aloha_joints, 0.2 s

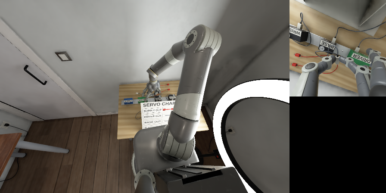R joints 29 47 31 115 -59 41 -78, 528 -37 114, -5 -5 -100, -24 97 -4, 7, tips 0 -17 175, 30 94 176, 0 13 177, -30 95 176. Torso joints 886. Base. Camera 8 144 941, 52 -10 -85, -19 -98 0
[0.508, 0.820, 0.544, 1.999, -1.023, 0.717, -1.360, 0.05, 0.000, -0.017, 0.175, 0.030, 0.094, 0.176, 0.000, 0.013, 0.177, -0.030, 0.095, 0.176, 0.886, 0.000, 0.000, 0.000]

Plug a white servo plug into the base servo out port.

[0.536, 0.799, 0.496, 2.067, -1.014, 0.668, -1.265, 0.00, 0.000, 0.002, 0.167, 0.030, 0.094, 0.176, 0.000, -0.014, 0.163, -0.030, 0.095, 0.176, 0.886, 0.000, 0.000, 0.000]
